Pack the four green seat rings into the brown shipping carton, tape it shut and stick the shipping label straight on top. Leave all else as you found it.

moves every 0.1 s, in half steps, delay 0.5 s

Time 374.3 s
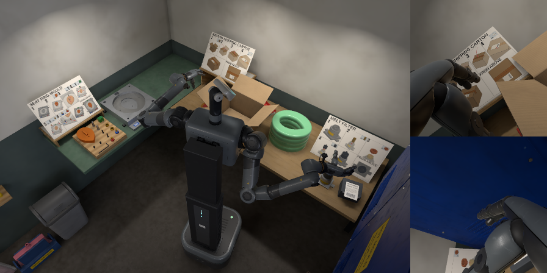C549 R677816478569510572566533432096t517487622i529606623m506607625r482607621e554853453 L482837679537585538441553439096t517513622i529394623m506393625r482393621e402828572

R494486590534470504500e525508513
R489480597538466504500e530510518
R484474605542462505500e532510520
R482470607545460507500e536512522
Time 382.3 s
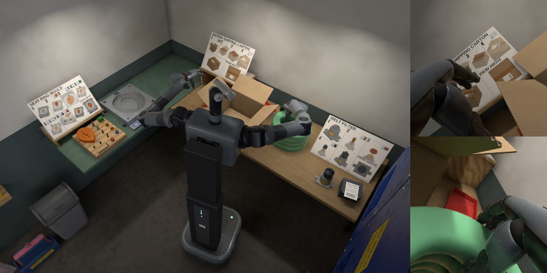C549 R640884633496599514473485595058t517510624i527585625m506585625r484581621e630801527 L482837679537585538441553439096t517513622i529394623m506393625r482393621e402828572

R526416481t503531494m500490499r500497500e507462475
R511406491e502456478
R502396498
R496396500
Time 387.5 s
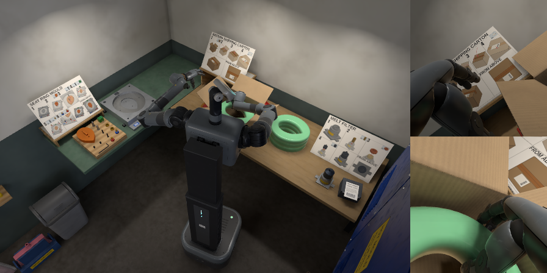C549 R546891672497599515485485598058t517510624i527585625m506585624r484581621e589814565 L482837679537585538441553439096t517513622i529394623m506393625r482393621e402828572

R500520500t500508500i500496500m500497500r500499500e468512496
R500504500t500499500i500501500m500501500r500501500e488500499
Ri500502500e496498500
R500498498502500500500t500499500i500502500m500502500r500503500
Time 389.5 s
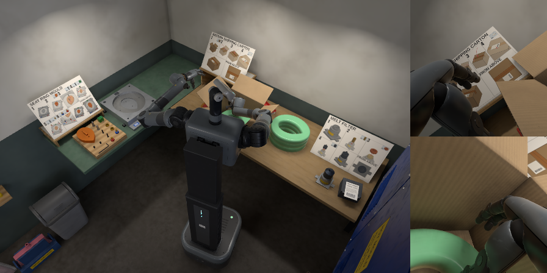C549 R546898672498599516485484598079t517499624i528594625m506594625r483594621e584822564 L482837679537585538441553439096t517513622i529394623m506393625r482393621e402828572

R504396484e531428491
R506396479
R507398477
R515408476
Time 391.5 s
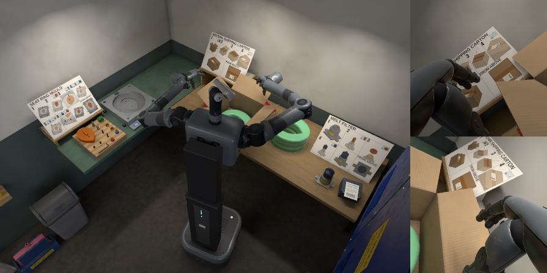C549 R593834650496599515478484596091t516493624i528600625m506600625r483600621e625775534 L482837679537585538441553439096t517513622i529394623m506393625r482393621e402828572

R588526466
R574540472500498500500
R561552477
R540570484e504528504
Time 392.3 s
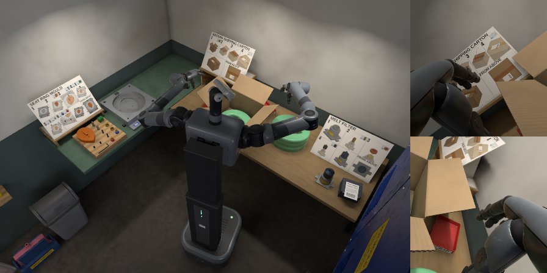C549 R635843635496599515473484595093t517492623i529601625m506602625r482602621e632781519 L482837679537585538441553439096t517513622i529394623m506393625r482393621e402828573

R500528498
hold
hold
hold
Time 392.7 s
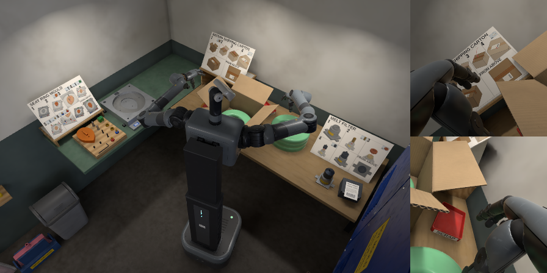C549 R640862633496599515473484595093t517492623i529601625m506602625r482602621e632789521 L482837679537585538441553439096t517513622i529394623m506393625r482393621e402828573

hold
R502534502
R504568500500504500500
R502584500
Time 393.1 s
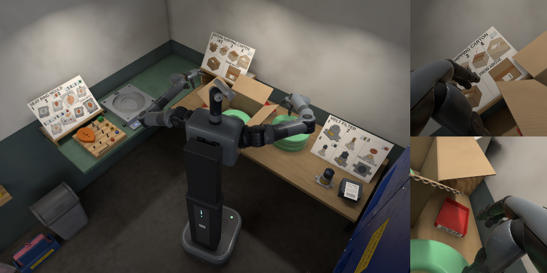C549 R640868633496599515473484595093t517492623i529601625m506602625r482602621e632793523 L482837679537585538441553439096t517513622i529394623m506393625r482393621e402828572

R504576500500504500500t500501500i500499500m500499500r500499500
R502568498
R500556500t500502500i500498500m500498500r500498500e488532517
R500546500
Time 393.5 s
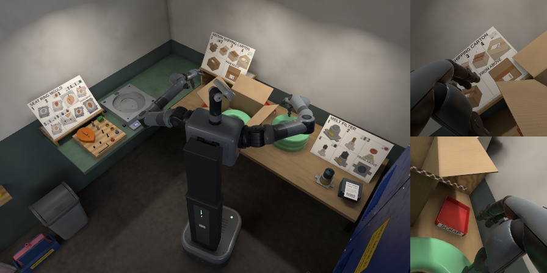C549 R640870633496599515473484595093t517492623i529601625m506602625r482602621e632794523 L482837679537585538441553439096t517513622i529394623m506393625r482393621e402828572

R500536500
R500522500500502500500
R500508500
hold
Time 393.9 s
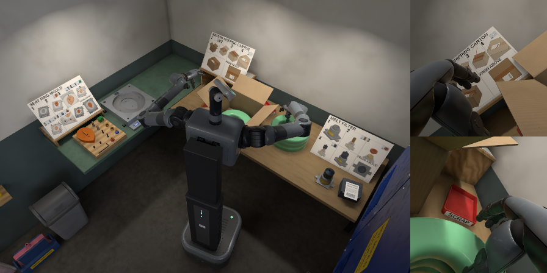C549 R640889633496599515476485596091t517493623i528600625m506601625r483601621e629804527 L482837679537585538441553439096t517513622i529394623m506393625r482393621e402828572

Rt499504500i500497500m500498500r500497500
Rt499509500i499492500m500492500r501491500
Rt500513500i499489500m500488500r501488500
Rt500512500i499489500m500488500r501488500
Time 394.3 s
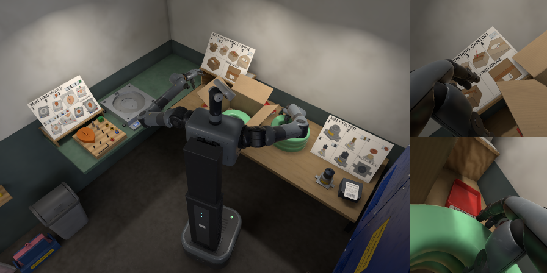C549 R640896633496599515476485596089t517494623i528599625m506600625r483600621e627809529 L482837679537585538441553439096t517513622i529394623m506393625r482393621e402828572

Rt500512500i499489500m500488500r501488500
Rt500511500i500501500m500488500r501489500
Rt500508500i500498500m500499500r500498500
Rt501520498i499492500m500498499
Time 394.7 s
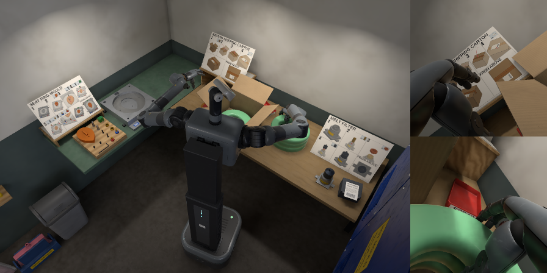C549 R640896633496599515476485596078t517500624i528594625m506595625r483594621e627809529 L482837679537585538441553439096t517513622i529394623m506393625r482393621e402828572

Rt502531495i499484499m500494498
Rt502530495i499484499m500491498r500496500
Rt502530494i499481498m500488498r500494500
hold
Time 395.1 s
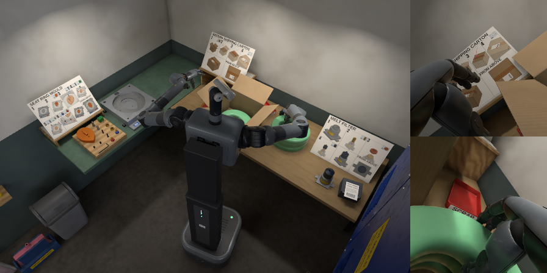C549 R640896633496599515476485596062t517508624i527587625m506585625r484581621e627809529 L482837679537585538441553439096t517513622i529394623m506393625r482393621e402828572

Rt502530494
Rr500495499
hold
R500494500
R500476500
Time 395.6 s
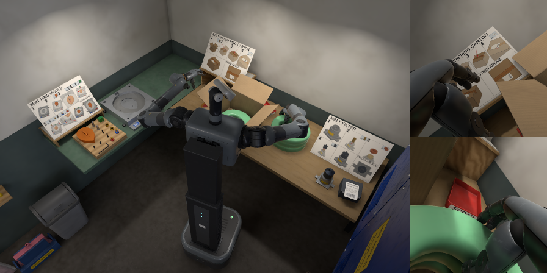C549 R640896633496599515477485596059t517511623i527586625m506586624r484582621e627809529 L482837679537585538441553439096t517513622i529394623m506393625r482393621e402828572

R502456498
R507438493
R514428485
R522420480e517452474
R527420477e514448467
R527418477e512454467
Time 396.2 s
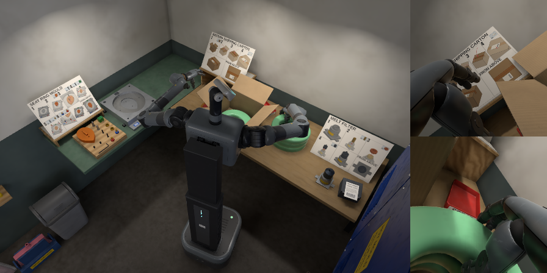C549 R640894633496599515476485596059t517510624i527585625m506586624r484581621e628808529 L482837679537585538441553439096t517513622i529394623m506393625r482393621e402828572

R524416481e509460471
R516408486e507458477
R507398495e502456478
R500396498t503532494i499483499m500490499e500458482
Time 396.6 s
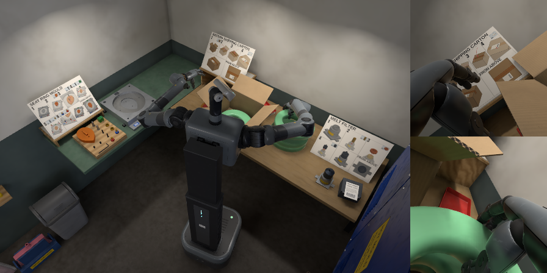C549 R644877630496599516477484596059t517510624i527585625m506586624r484581621e631799523 L482837679537585538441553439096t517513622i529394623m506393625r482393621e402828573

R498394500e499460488
R490406503e497464492
R475420509
R449450520
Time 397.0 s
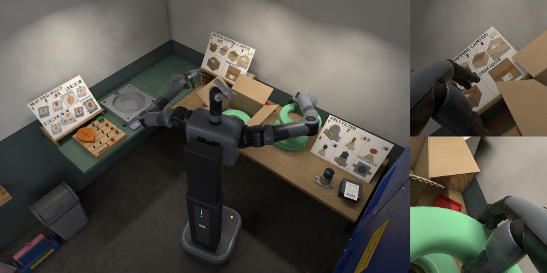C549 R649858626496599516477484596059t517510624i527585625m506586624r484581621e633789516 L482838679537585538441553439096t517513622i529394623m506393625r482393621e402828572

R424478534
R407496540
R403500541500502498500e493490529
R403502539e490488535
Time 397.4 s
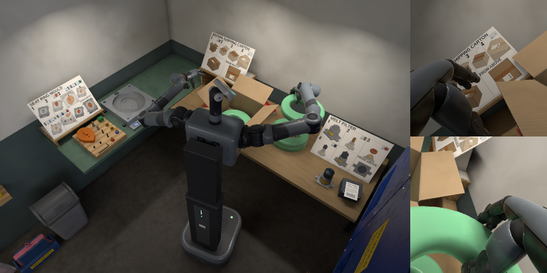C549 R647837627496599516477484596059t517510624i527585625m506586624r484581621e633780513 L482837679537585538441553439096t517513622i529394623m506393625r482393621e402828573

R403502539500502500500e487490541
R403502537e485492547
R401502539
R401502539
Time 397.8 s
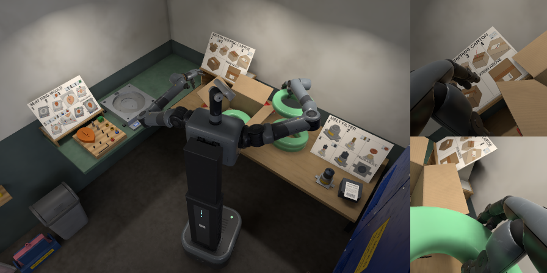C549 R631832634496599515477484596059t517510624i527585625m506586624r484581621e632778515 L482837679537585538441553439096t517513622i529394623m506393625r482393621e402828572

R403504539500502500500
R403502539
R403502539500502500500e467502563
R405502540
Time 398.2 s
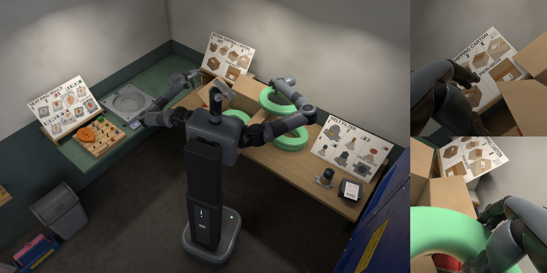C549 R610833643496599515478484596059t517510624i527585625m506586624r484581621e630775524 L482837679537585538441553439096t517513622i529394623m506393625r482393621e402828572

R403502539
R401502539500502500500
R403502539
R405502540e441504560
